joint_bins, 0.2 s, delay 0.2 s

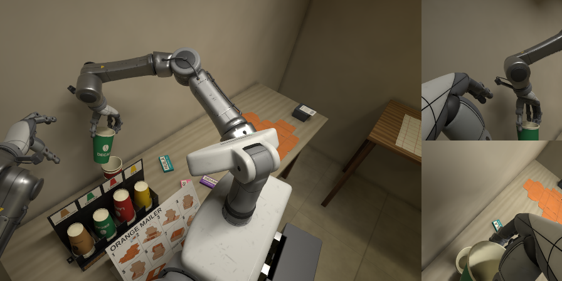R joints 107 47 -107 71 -75 85 -46, 699 -177 430, 10 33 -94, -5 -94 -34, 80, tips 11 5 134, 25 103 137, 7 101 136, -11 100 132. L joints 60 53 -29 124 72 -54 47, 615 48 605, 8 -62 -78, -73 50 -47, 104, tips 9 10 133, 26 -112 135, 7 -112 135, -11 -43 71. Torso joints 884. Base. Camera 17 325 1164, 28 -67 -69, -87 -48 12

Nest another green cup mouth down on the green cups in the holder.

109 148 144 144 150 100 118 161 128 128 128 128 128 128 128 128 128 128 128 128 128 128 128 128 127 128 128 255 128 128 128 128 128 128 128 128 128 128 128 128 129 128 128 128
